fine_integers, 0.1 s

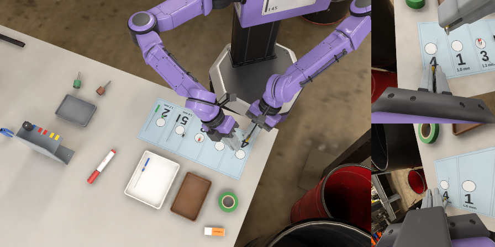R 584 -317 88, 47 40 -79, -47 -64 -60, 6. L 544 -253 18, 35 -49 -80, -81 -58 0, 9. Camera 914 -465 1152, -38 1 -92, 21 98 -7
58407,-31727,8824,-23898,8515,-4364,583,54395,-25256,1807,24329,-12464,8084,941

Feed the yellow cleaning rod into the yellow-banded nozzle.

58407,-31730,8823,-23897,8516,-4363,0,54409,-25266,1796,24328,-12461,8085,41
